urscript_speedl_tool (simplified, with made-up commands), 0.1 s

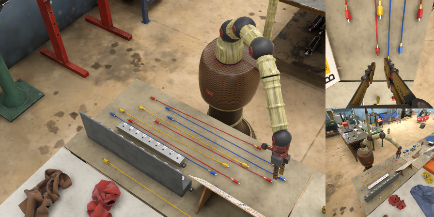R 478 1701 1003, 8 99 -6, 57 0 82, 28. Base. Camera 1792, -4 76 65, 100 6 0

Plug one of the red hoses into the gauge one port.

speedl(in_tool([0.040, -0.006, 0.032, 0.00, 0.00, 0.00]), a=5)
rq_move(201)
set_base([0.000, 0.000, 0.00])
